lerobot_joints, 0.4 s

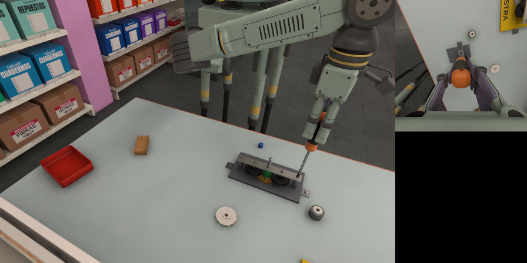R joints -11 112 -71 79 -71 112 12, 531 429 210, 1 0 -100, 100 -7 1, 30. Torso joints 598. Base. Camera 1002 440 520, -64 -45 -63, -57 82 0
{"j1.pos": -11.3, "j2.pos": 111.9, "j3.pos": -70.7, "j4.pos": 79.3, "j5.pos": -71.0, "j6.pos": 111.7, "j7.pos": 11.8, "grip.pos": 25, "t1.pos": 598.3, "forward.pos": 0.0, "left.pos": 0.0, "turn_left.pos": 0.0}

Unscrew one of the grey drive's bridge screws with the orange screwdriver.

{"j1.pos": -11.3, "j2.pos": 110.8, "j3.pos": -69.4, "j4.pos": 79.8, "j5.pos": -71.8, "j6.pos": 112.4, "j7.pos": -43.0, "grip.pos": 0, "t1.pos": 597.6, "forward.pos": -0.1, "left.pos": 0.0, "turn_left.pos": 0.0}
